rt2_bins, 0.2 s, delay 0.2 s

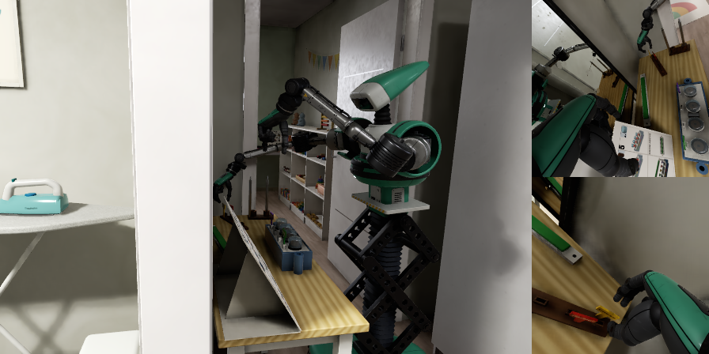R 585 -488 100, -7 4 -100, 98 18 -7, 31, tips 15 24 125, 23 70 126, 6 70 126, -10 41 66, -21 39 59. L 505 147 424, 0 0 -100, -50 87 0, 48, tips 15 -4 124, 15 -90 125, 6 -44 74, -10 -41 66, -22 -40 60. Base. Camera 826 1310 549, -24 -95 -18, -97 24 3

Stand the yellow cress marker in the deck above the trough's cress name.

0 128 128 119 127 128 127 209 128 130 128 128 126 128 128 126 128 128 128 128 128 128 128 128 128 128 128 128 128 127 128 128 128 128 128 128 128 128 128 128 128 128 128 128 128 128 128 128
